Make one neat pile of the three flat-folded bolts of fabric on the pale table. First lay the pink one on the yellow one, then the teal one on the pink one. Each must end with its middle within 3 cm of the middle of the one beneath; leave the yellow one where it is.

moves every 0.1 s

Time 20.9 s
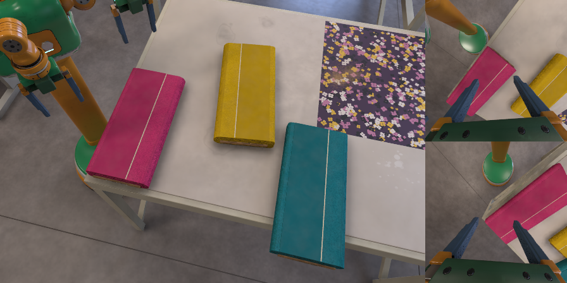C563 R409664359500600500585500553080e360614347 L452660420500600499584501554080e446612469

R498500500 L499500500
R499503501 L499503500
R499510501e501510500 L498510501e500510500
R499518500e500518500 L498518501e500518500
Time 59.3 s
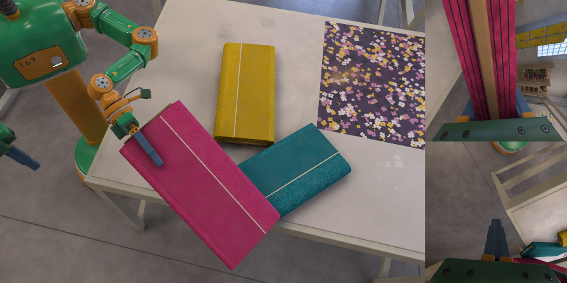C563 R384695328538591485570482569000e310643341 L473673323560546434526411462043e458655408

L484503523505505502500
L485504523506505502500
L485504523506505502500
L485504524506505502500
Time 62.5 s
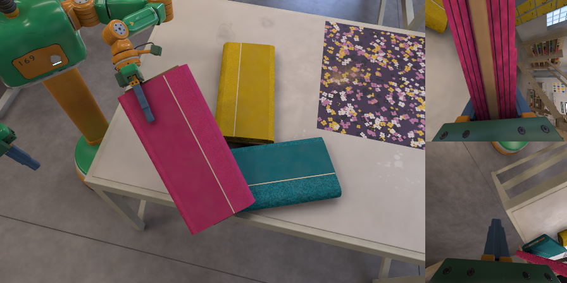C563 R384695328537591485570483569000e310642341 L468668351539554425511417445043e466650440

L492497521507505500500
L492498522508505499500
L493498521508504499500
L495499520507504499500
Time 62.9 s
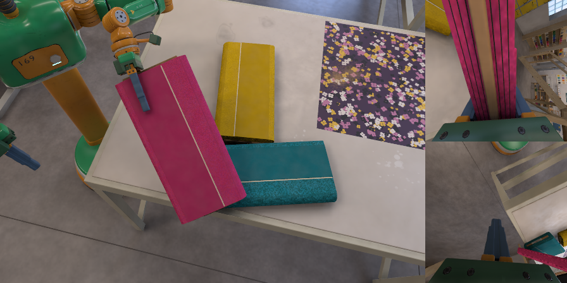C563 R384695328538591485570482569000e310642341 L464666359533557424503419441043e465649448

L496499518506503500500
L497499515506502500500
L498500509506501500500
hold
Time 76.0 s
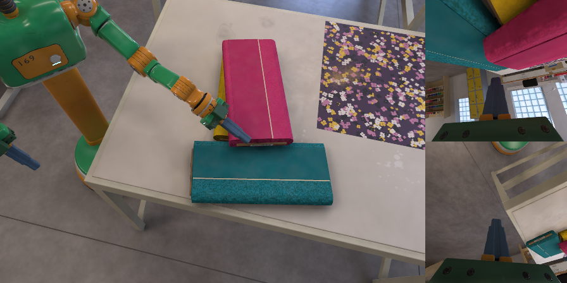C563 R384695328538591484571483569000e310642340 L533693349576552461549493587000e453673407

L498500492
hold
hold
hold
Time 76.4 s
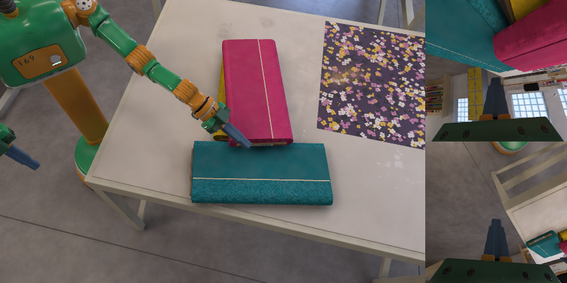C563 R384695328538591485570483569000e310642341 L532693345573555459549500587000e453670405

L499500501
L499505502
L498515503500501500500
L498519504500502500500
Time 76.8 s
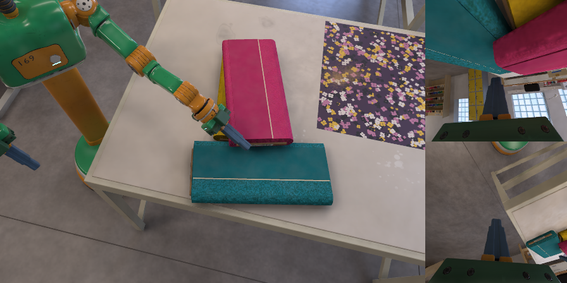C563 R384695328538591485570483569000e310642340 L532698345573555459550500587000e452671405

L498517504
L497511505
L494505508
L491501511
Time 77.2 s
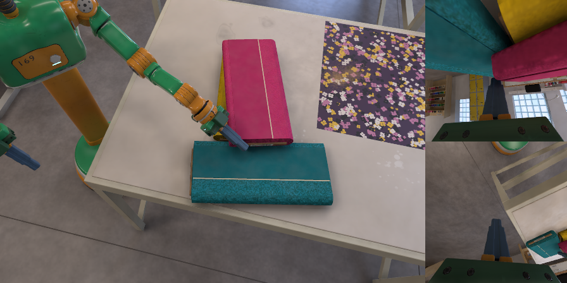C563 R384695328538591485571483569000e310642340 L532701347572555458550500586000e452676408

L489499513
L489500515
L489501517
L489501517500500501500
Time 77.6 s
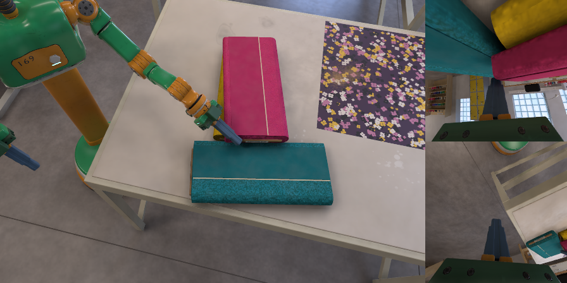C563 R384695328538591485570482569000e310642340 L527701353573554458551499586000e450683414

L490501516
L493501512
hold
hold
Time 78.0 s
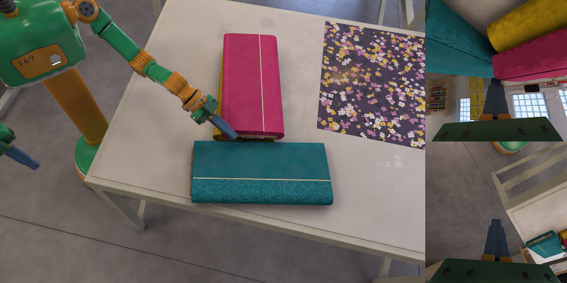C563 R384695328538591485570482569000e310642340 L524701356572555458551500586000e449687418

hold
hold
L499501505
L497501506
L496499494500500500500
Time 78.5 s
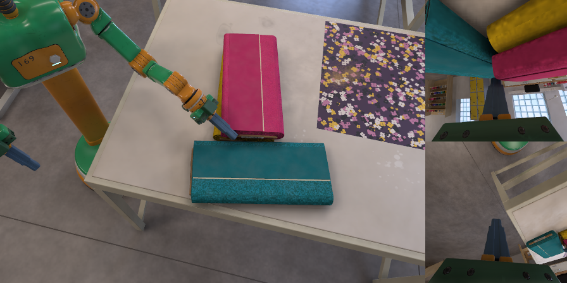C563 R384695328538591485571482569000e310642340 L524701357572554458551500586000e449688418

L494497480500501500500
L487499469502506502500
L477504466504511504500
L472507466505514505500
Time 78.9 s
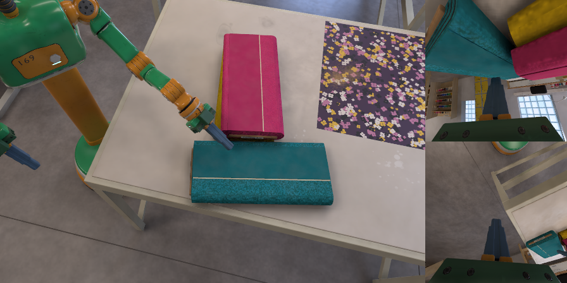C563 R384695328538591485571483569000e310642340 L519702346567558454557499582000e448684411

L471507467504514506500
L471507467504515506500
L473506470504514505500
L482503481503509503500
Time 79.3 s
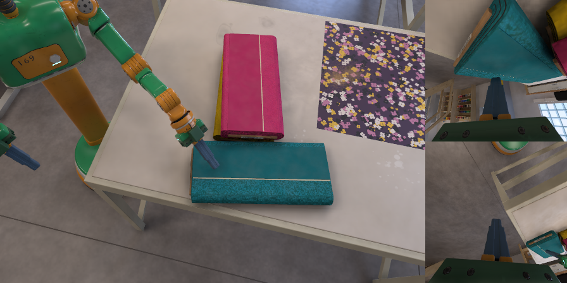C563 R384695328538591485571483569000e310642340 L508705332552566446572499569000e447678405

hold
hold
L499499502
hold
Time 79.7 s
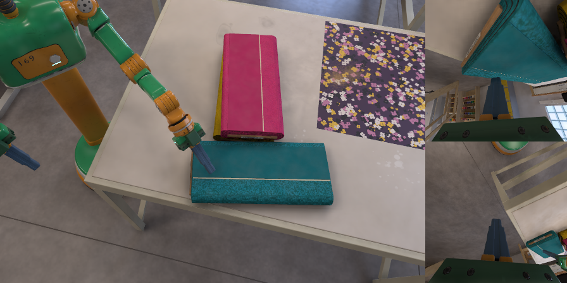C563 R384695328538591485571483569000e310642340 L506705330550567445575499567000e447677403

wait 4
L499499502
hold
hold
hold
Le505497502
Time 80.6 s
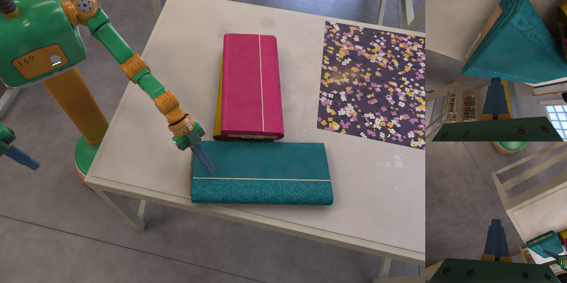C563 R384695328538591485570483569000e310642340 L506705330550567445575499567000e447677404

L499500501500501500500e509495506
L499500501e512493508
L498500501e512491508
Le511490507
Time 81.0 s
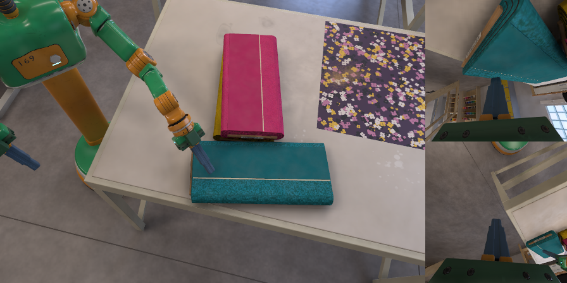C563 R384695328538591485570483569000e310642340 L506705330550567445575499566000e451675407

L498501501500501501500e510489506
Le510488505
L499501502e509488505
L499500502500500501500e506490503
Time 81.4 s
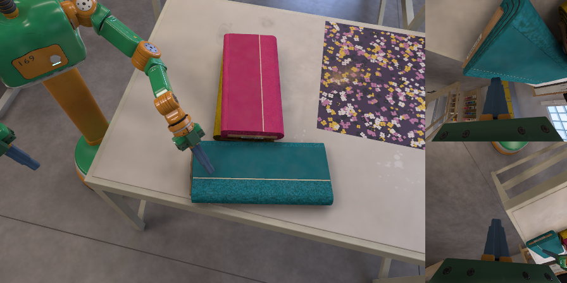C563 R384695328538591485570482569000e310642340 L506705330550567445575499566000e456671410

L499500502e503493501
Le500498499
hold
hold
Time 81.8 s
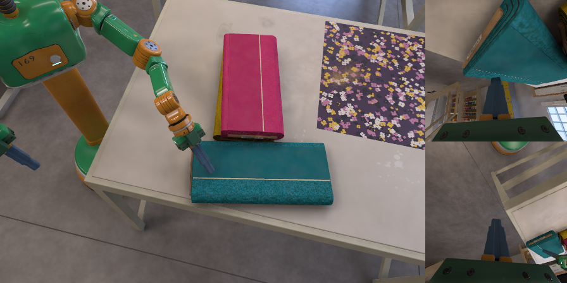C563 R384695328538591485570483569000e310642340 L506705330549567445575500566000e457669410

hold
L498507501
L497516501499501500500
L498518501
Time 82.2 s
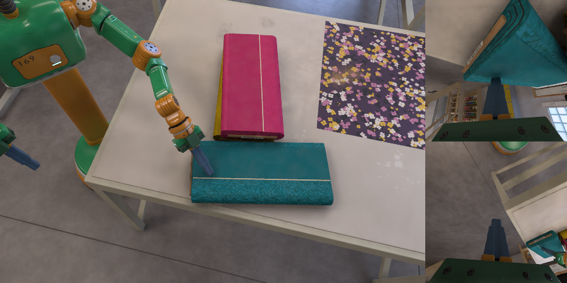C563 R384695328538591485570483569000e310642340 L506709330549567444575500566000e456671411

L499513501
L500511501
L500508500
L499506500
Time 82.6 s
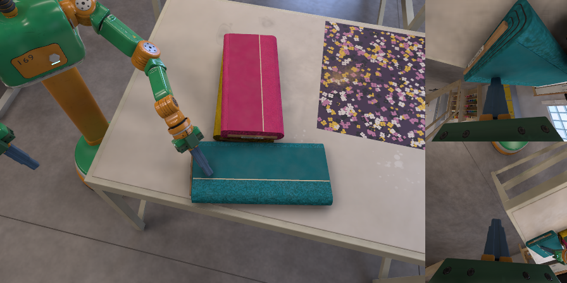C563 R383695328538591485570482569000e311642340 L505710330550565443575500566000e456673411

L495506501
L489508503
L484509504
L479509505502501502500
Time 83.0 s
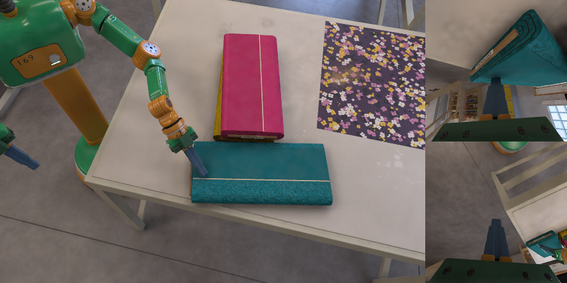C563 R383695328538591485570482569000e311642340 L500710330550565443575500566000e456674413

L475509504
L474510504502501502500
L474511504502501502500
L474511505
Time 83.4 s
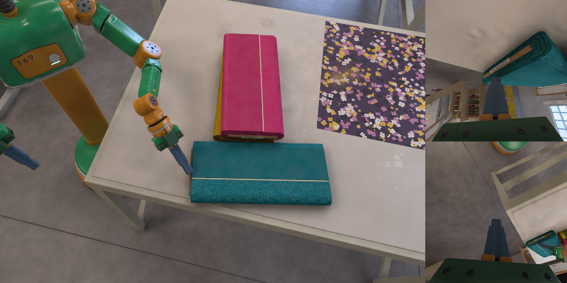C563 R383695328538591485570482569000e311642340 L489710332549565442576500565000e456678416

L472510504503502503500
L472511504
L473511503
L473511503502502502500
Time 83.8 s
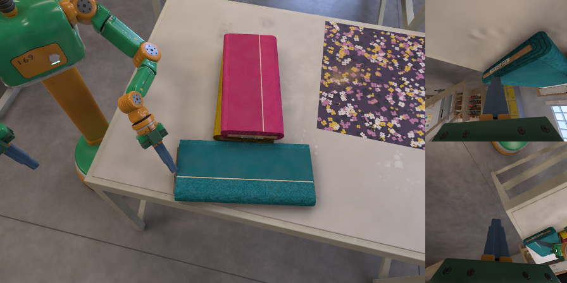C563 R383695328538591485570482569000e311642340 L479710333549565442577500564000e455680417

L473511503
L472511503502502503500
L471511503
L472511504503502503500
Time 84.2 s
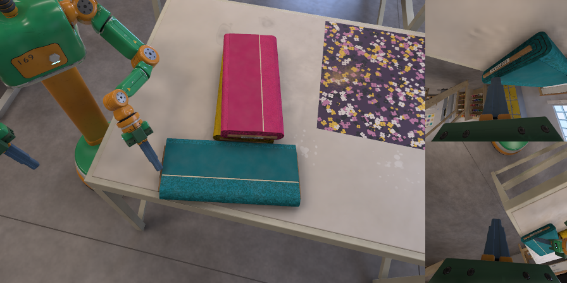C563 R383695328538591485570482569000e311642340 L467710334548565441578500563000e452683417

L472510503
L472510503503502503500
L471510503
L471510503503502503500
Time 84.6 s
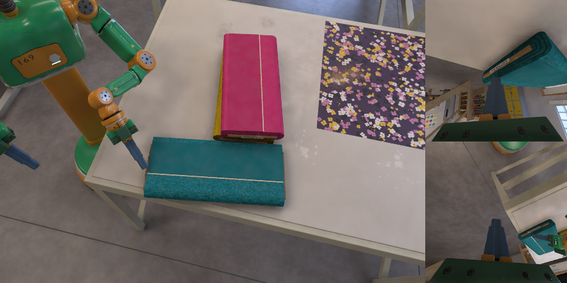C563 R383695328538591485570483569000e311642340 L456710335547565441579499562000e449686415

L472510503
L480510502
L490510501502501503500
hold
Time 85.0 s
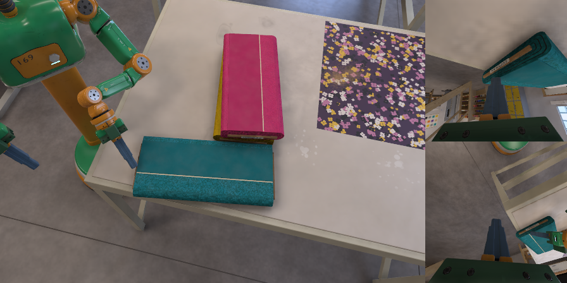C563 R383695328538591485570483569000e311642340 L449711336546566441579500561000e446687413

hold
L502498500
L507488500
L520483500501499501500
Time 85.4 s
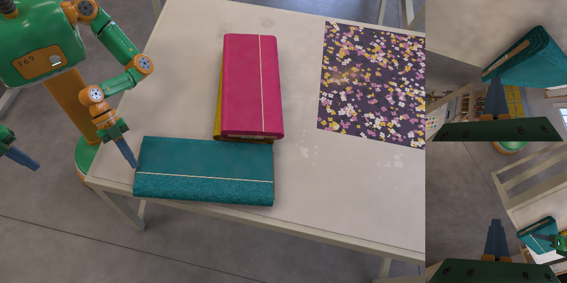C563 R384695328538591485571482569000e311642340 L450709335545568442579500561000e447686412

L531486501501497500500
L541493502501495500500
L548497501501494500500
L552500500501493499500
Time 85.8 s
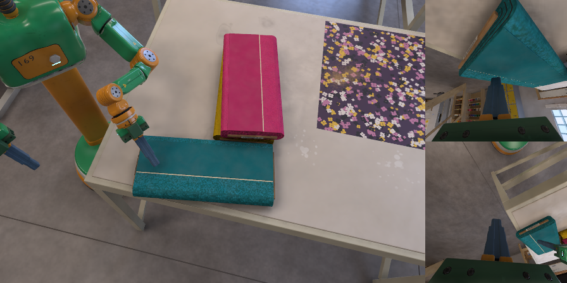C563 R384695328538591485570482569000e310642340 L469705336548570446575499566000e452682414

L553500499501493499500
L552500500501494499500
L552499501500494498500
L551500502500493498500
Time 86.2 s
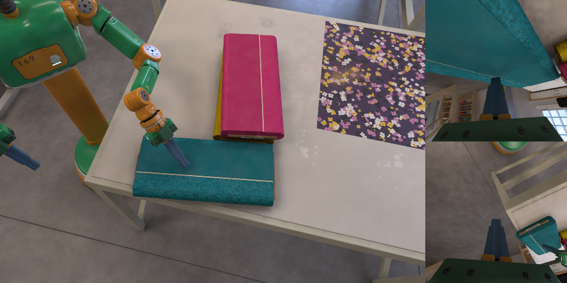C563 R384695328538591485570483569000e310642340 L490706336553570452569498572000e455678414

L549500501501493498500
L544502500501495499500
L536503500500496499500
L521502501500497498500
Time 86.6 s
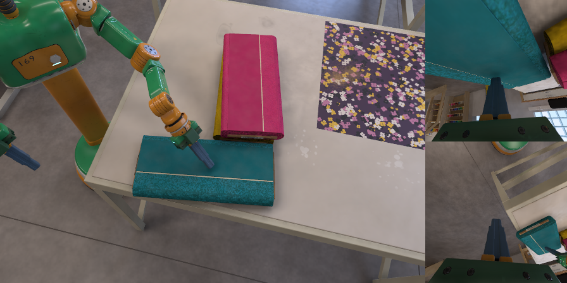C563 R384695328538591485571483569000e310642341 L507707336555571456564498577000e455672410

hold
hold
hold
L500501501
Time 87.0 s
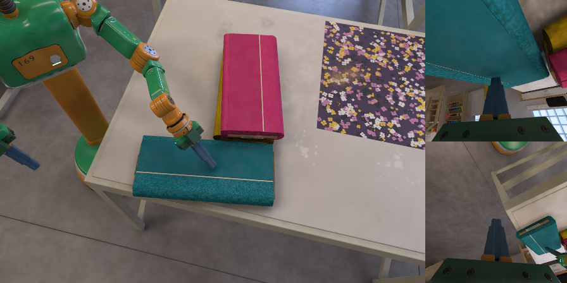C563 R384695328538591485571483569000e310642341 L508707336557570457563496577000e454672409

L500506501499500498500
L499510501498499497500
L498511501
L499511502
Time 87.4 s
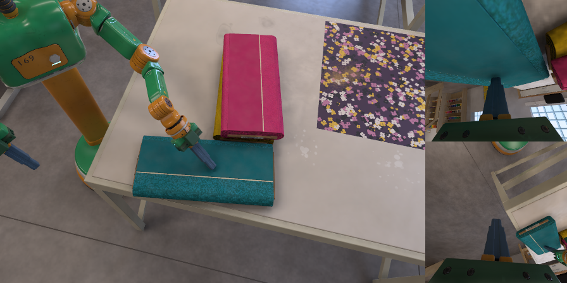C563 R383695328538591485570482569000e310642340 L508710336560566455562496578000e454674410

hold
L501507501
L498507501502501502500
L493507502
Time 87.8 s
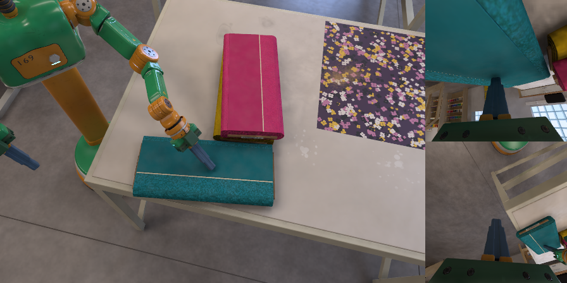C563 R383695328538591485570482569000e311642340 L507710335560566455563496578000e454675410

L488508504501502502500
L484509505501503502500
L480510506501504502500
L476510506501504502500
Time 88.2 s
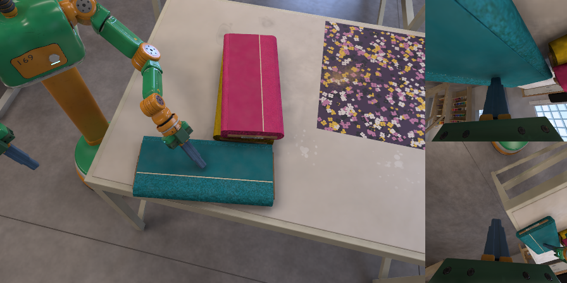C563 R383695328538591485570482569000e311642340 L499710337558566451567497575000e454678415

L475511507502504502500
L474511507502504502500
L474511506502505503500
L475511506502505503500
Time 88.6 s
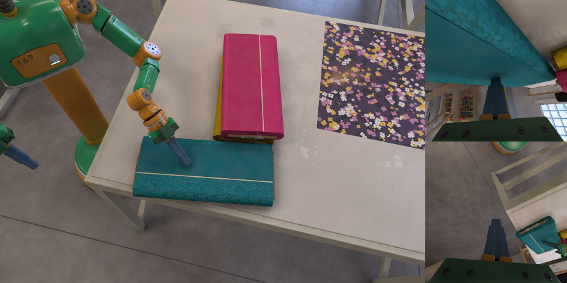C563 R383695328538591485570482569000e311642340 L488710339555565447571497570000e455682420

L476511506503505503500
L475512506503504503500
L475511506503504503500
L474512506503505503500
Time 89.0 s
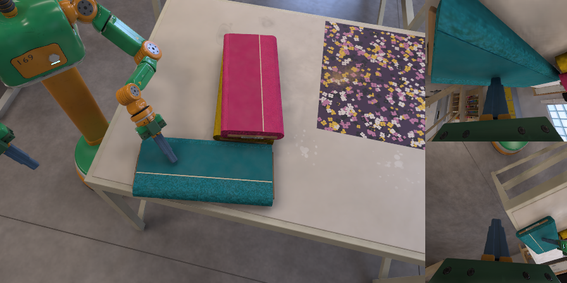C563 R383695328538591485570482569000e311642340 L479710341552565444575498566000e454685423

L474511506502505502500
L474512506502505502500
L475511505503505503500
L476511505503504503500
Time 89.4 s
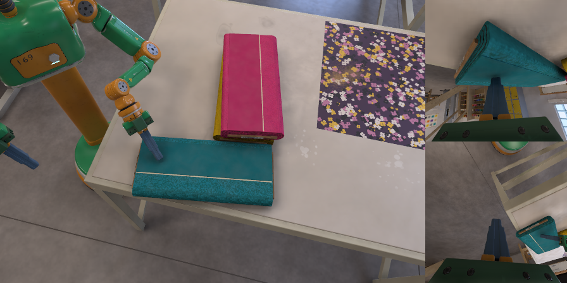C563 R383695328538591485570482569000e311642340 L466710343547565440580498561000e453687425

L475511505503504502500
L475511506503505502500
L475511506503505503500
L475511506503505503500
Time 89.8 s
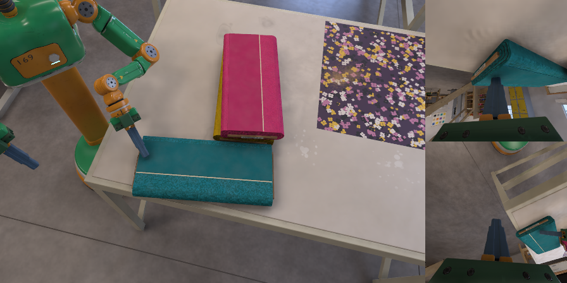C563 R383695328538591485570482569000e311642340 L455710345543565437583499555000e451689426

L475511505503505502500
L475511505503505502500
L475511505503505502500
L472509505502505502500
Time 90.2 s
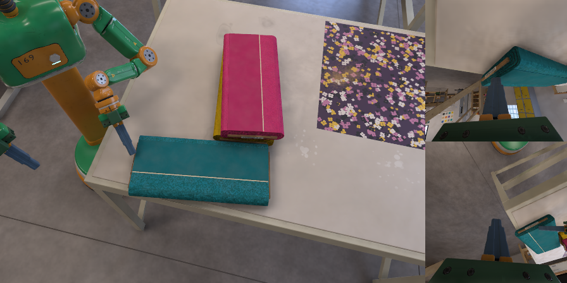C563 R384695328538591485570483569000e311642340 L445711347539564434586499550000e448692425

L473510505503505502500
L472510505503506503500
L473509505503505503500
L474509505502505503500
